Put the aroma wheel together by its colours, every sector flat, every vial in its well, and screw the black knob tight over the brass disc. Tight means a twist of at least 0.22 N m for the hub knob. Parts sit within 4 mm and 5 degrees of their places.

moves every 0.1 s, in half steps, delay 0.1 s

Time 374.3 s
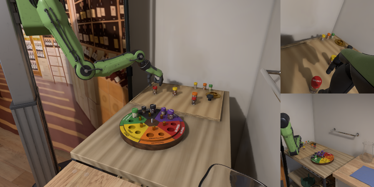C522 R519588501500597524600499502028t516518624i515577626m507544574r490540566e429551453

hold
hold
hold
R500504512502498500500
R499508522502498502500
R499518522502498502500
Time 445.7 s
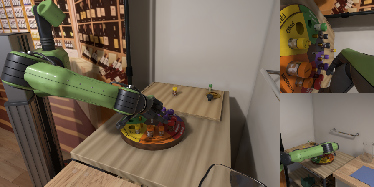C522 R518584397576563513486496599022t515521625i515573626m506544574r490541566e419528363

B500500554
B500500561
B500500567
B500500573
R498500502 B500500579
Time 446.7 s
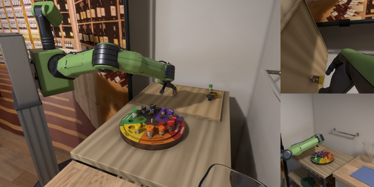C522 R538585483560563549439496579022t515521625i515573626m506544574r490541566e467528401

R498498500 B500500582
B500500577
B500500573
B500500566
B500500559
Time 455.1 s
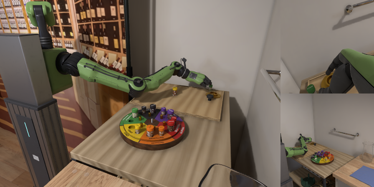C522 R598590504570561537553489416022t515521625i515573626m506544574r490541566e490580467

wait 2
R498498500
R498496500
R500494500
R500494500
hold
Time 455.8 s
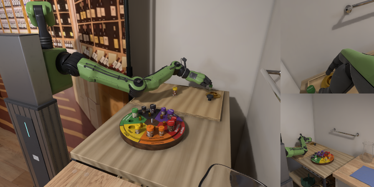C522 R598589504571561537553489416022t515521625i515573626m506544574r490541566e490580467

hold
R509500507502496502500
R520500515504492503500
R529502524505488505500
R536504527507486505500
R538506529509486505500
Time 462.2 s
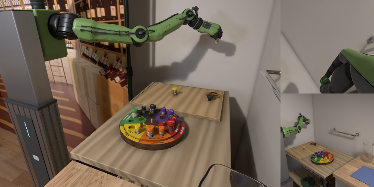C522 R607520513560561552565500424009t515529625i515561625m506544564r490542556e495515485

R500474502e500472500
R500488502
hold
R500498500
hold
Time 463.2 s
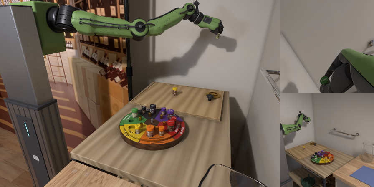C522 R608515512560561551565500424009t515529625i515561625m506544564r490542556e495509485

R499498496 B500500469
R501498494 B500500459
B500500451
B500500443
R500498498 B500500436
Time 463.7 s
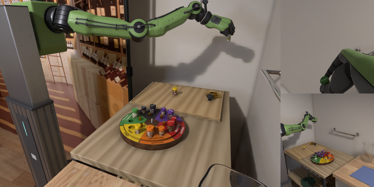C522 R610515479567561543554500416009t515529625i515561625m506544564r490542556e495509470

B500500429
B500500424
B500500420
B500500416
R498498500t502512497m500501499r500501500 B500500414
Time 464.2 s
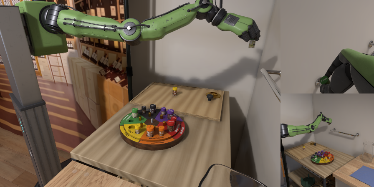C522 R602515415575561524530500405009t515529625i515561625m506544564r490542556e488509438

B500500414
B500500415
B500500417
B500500420
B500500424
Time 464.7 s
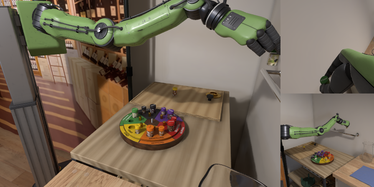C522 R572515347579561500500500400009t516529625i515561626m506545563r490543556e471509403

B500500430
B500500437
R501500504 B500500445
B500500453
B500500462
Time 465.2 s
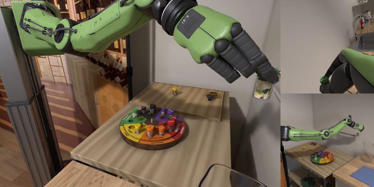C522 R536515303577561482477500403009t516529625i515561626m506545563r490543556e449509380

R501498504 B500500472
B500500481
R503500504
R505500505t500511497
hold
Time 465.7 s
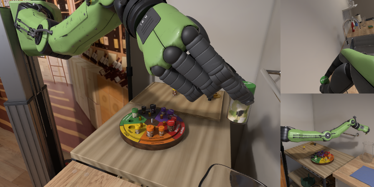C522 R523515291576561477470500405009t516529625i515561626m506545563r490543556e440509372

R500498502
hold
hold
R508506527500502502500
R513514555502504502500
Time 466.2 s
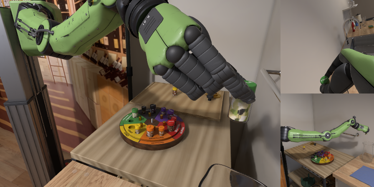C522 R523515292576561477470500405009t515530624i515561626m506545563r490543556e440509373

R517522584502504502500
R511524597502504502500
R506530604
R500532603500500500500
R497536597500498498500
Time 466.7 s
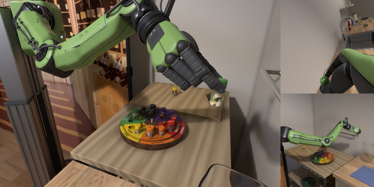C522 R526521315574562475467501406009t515530624i515561626m506545563r490543556e436522374

R492538594499496496500
R488542594498494498500
R482546595498490498500
R479552596498488498500
R475554596497486496500
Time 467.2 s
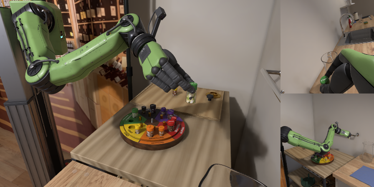C522 R522532339576560477472499404009t515530624i515561626m506545563r490543556e427535374

R472554595497482496500
R470554593498478498500
R466554591498474498500
R464554590498470498500
R462552590498466498500
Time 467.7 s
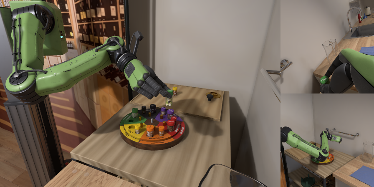C522 R513545363581558490489497401009t515530624i515561626m506545563r490543556e412542371

R459550588500464500500
R459548586500462502500
R461544584502462502500
R462542578503460504500
R463540574503460506500
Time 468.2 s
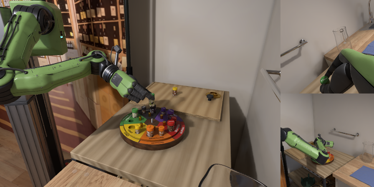C522 R503557385580558516521498402009t515530624i515561626m506545563r490543556e397538365

R463538570501462508500
R464536565501462508500
R464536559501462510500
R465536555501462510500
R465536553501462510500
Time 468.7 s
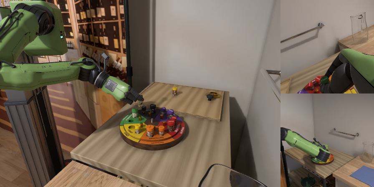C522 R493566402566563541552501415009t515530624i515561626m506545563r490543556e390529360

R466540549501462508500
R467550543503462506500
R470560534504466501500
R478562519503478496500
R491560507503490492500
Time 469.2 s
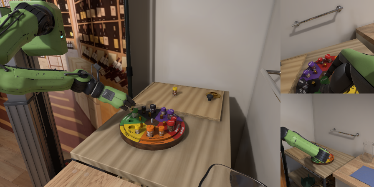C522 R484579414548564561576505435009t515530624i515561626m506545563r490543556e385528360

R498550500501498492500
R500540500
R500522500
hold
R500500500500500500500
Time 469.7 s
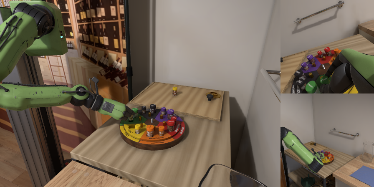C522 R484589414549561562577501437009t515530624i515561626m506545563r490543556e376543369

hold
hold
R502502502
R502506502500502498500
R500510502
R500512502
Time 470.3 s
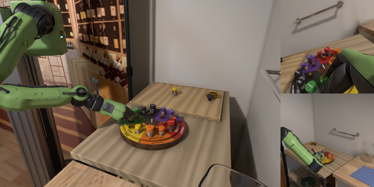C522 R484590415550561562577501436009t515530624i515561626m506545563r490543556e375545370

R500512500
R500512500500502500500
R500510500
R500510502
R500508500
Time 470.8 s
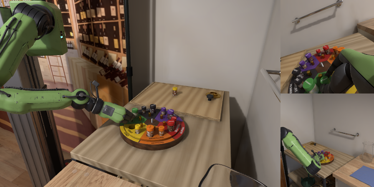C522 R484593414551561561576501435009t515530624i515561626m506545563r490543556e374549374

R500504500500500500500
hold
hold
R500498500t500507498i501494499
R500496500t500501500i500499500
R500494500t500499500i500501500
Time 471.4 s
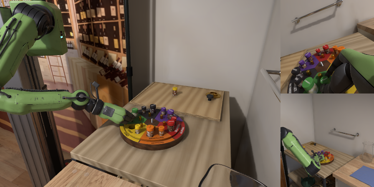C522 R484593414551560561576501435009t515530624i515562626m506545563r490543556e374549374

R500490502t500497500i500502499
R500472502500498502500t500496500i500503500
R505452505500500502500t500494500i500507500m500500502r500499501
R525438519501506496500t500490500i500512500r500499505
R545436534502512486500t500493500m500499507r500497507
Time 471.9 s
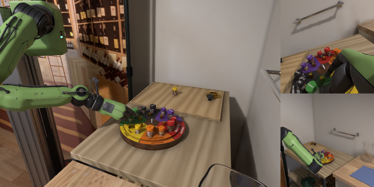C522 R484588415550561561576501436016t515525625i515567626m506545563r490543556e376544370

R561454550502514482500m500500506r500498507
R569476561498512482500m500500506r500499505
R574494569492508489500m500499505
R576500571487502496500
R576506571482496500500r500500501
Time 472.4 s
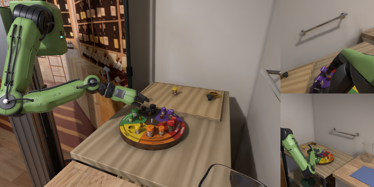C522 R499578427563555555569492429028t515518625i515576626m506544572r490540565e383567393

R572508571478490505500
R570508571473486508500
R566508572471482510500
R562510568469478510500
R555510563469476510500
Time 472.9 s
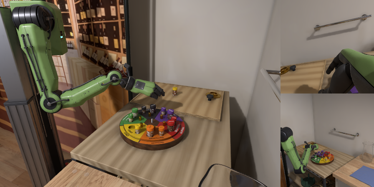C522 R518580445556567548576481438027t515518625i515576626m506543574r490540566e403578424

R550508560471476510500
R546506556473476510500
R542506555473474510500
R539506551471474510500
R537506550473472508500
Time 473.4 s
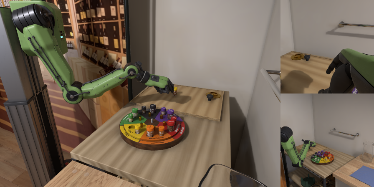C522 R530583460540583539589476461027t515518625i515576626m506543574r490540566e420574440

R535506548473472508500
R530506546475472507500
R528504547474472505500
R526504545474472505500
R524504545474470505500
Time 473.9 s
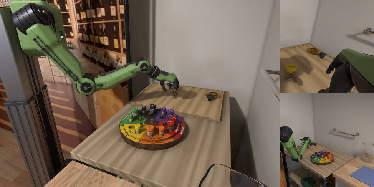C522 R538585472526593526597476491027t515518625i515576626m506543574r490540566e432567449

R522504541476470505500
R522504541476470505500
R520502542476470503500
R517502540476470503500
R515504540478470503500
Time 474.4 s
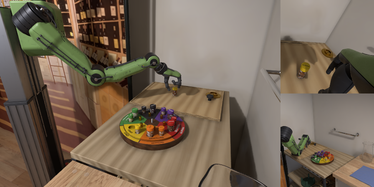C522 R544586482517598510596482521027t515518625i515576626m506543574r490540566e443558456

R513502539478470501500
R511502539478468501500
R511502539478468501500
R509502537478468501500
R506504533480470501500
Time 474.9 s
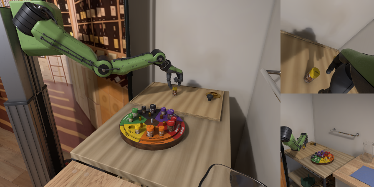C522 R547587491514599494586490550027t515518625i515576626m506543574r490540566e451548461

R504502532482472498500
R503500526486476498500
R501500520490482499500
R500502514492488499500
hold
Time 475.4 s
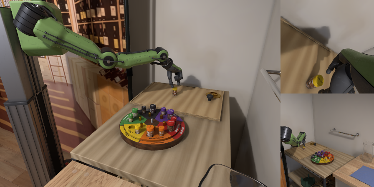C522 R549588498518597483572499569027t515518625i515576626m506543574r490540566e455539465

hold
R500498500500500500500
hold
R500500502
R498508502
R496516503
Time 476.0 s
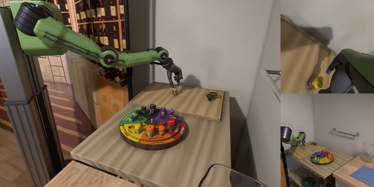C522 R549588499518597482570500571027t515518625i515576626m506543574r490540566e456538465

R496522503
R498522500
R500520500
R500516500
hold
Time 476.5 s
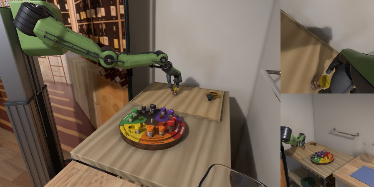C522 R548593499518597482570500571027t515518625i515576626m506543574r490540566e456539465

hold
hold
Rt500506500i500495500
hold
Rt500505500i500495500
Rt500505500i500494500
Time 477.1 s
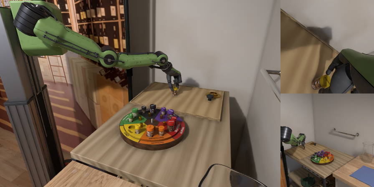C522 R548594499518597482570500571021t515522625i515573626m506543574r490540566e456538465

Rt500505500i500494500
Rt500505500i500494500
Rt500502500
Rt500504499i500495499r500500499
Rt500509497i501491497m500500497r500500497
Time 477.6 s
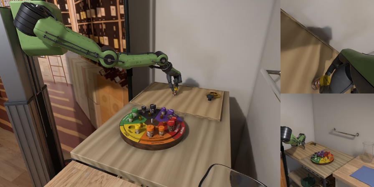C522 R548594499518597482570500571014t515526625i515567626m506543574r490540566e456538465

Rt501511497i502490497
Rt501512497i502489497m500500497r500500497
R500500500m500500497r500500497
R500486498m500500497r500500497
R499464494m500500497r500500497
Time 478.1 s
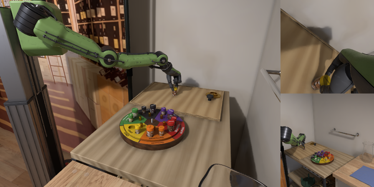C522 R548594499518597482570500571013t515527624i516566625m507544569r490540561e456538465

R493446477500504502500
R483444450500508502500m500500497r500501497
R472452425500514502500
R463460408502518502500m500500497
R456468401502522502500m500501498r500501499
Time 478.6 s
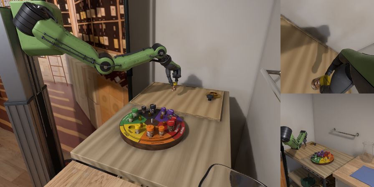C522 R544581488516597481575500566013t515527624i516566625m507544565r490541557e452546462

R452474397500524502500
R448478400500526502500
R446482398500528502500
R444484399500530502500
R442486399500530500500
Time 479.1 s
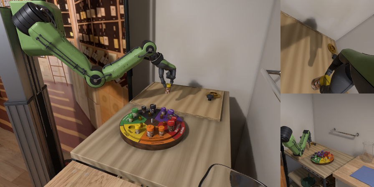C522 R531575463511597480588500548013t515527624i516566625m507545563r490542556e442559451

R440488401500532500500
R437490404498534502500
R437490404498536502500
R435492404498536500500
R433494406498538500500
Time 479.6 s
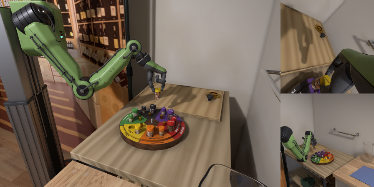C522 R515572439505597477598500521013t515527624i516566625m507545563r490542556e433567434

R431496408498540500500
R431498410496540501500
R432504412496540501500
R432512416494538501500
R433522420494536501500
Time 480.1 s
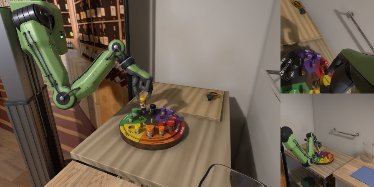C522 R497572416497597475599499486013t515527624i516566625m507545563r490542556e421569413

R445536433496530501500t502511497i500490497m500501499r499501499
R464550454498520500500
R481556476500508502500
R493548493502502502500
R500532500
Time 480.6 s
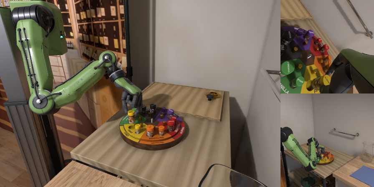C522 R486584403492596474595500468013t516528624i515566625m507545562r489543556e406568398

R500514502
R500504500
hold
hold
R500502502
R502504500500498500500
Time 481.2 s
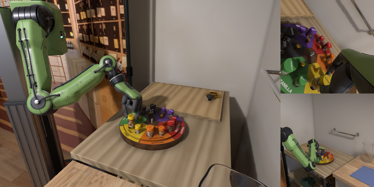C522 R486586403492596475595500468013t516528624i515566625m507545562r489543556e404569398

R502508500
R500510500
R500512500
R500512500500498500500
R500512500t500510498i502489498
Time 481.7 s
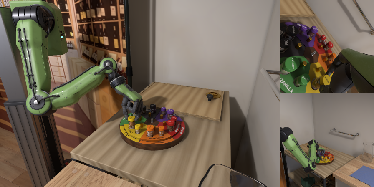C522 R487589403492596475595500469013t516528624i515566625m507545562r489543556e403569398

R500512500
R500510500
R500504502500500500500
hold
hold
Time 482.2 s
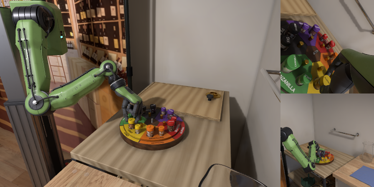C522 R487591403492597475595500470014t515527624i515566626m507545562r489543556e402569399

hold
Rt500506499i500495499
R500498500t501500500i500499500
R500496500t500499500i500501500
R500490500t500497500i500503500
R502472500498502500500t500496500i501504500
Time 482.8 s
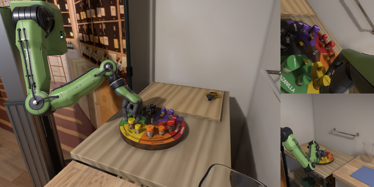C522 R487590403492597475595500470016t515525625i515567626m507545562r489543556e402569399

R505452495496504499500t500493500i500508500m500499503r500499502
R517432478494508497500t500486500i500514500m500498507r500499505
R531418460489514495500t500480500i500520500m500498507
R541416442491520495500t500476499i500523499m500499507r501499505
R545424431491524495500t500478498i500521498m500500505r501499505
